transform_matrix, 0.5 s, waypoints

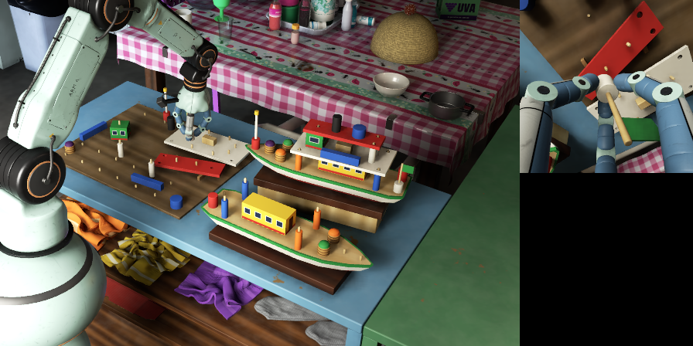R 505 -17 152, -1 14 -99, 86 50 7, 18, tips 0 -17 146, 14 9 146, -15 8 146. Base. Camera -726 -1010 1124, 70 43 -57, 54 -84 3
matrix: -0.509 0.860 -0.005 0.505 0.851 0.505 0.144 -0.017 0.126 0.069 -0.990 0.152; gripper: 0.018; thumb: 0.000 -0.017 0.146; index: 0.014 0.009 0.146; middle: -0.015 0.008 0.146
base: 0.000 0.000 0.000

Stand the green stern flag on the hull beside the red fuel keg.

matrix: -0.780 0.619 -0.090 0.461 0.603 0.782 0.157 -0.111 0.168 0.068 -0.984 0.168; gripper: 0.003; thumb: 0.000 -0.009 0.143; index: 0.005 0.003 0.141; middle: -0.005 0.002 0.141
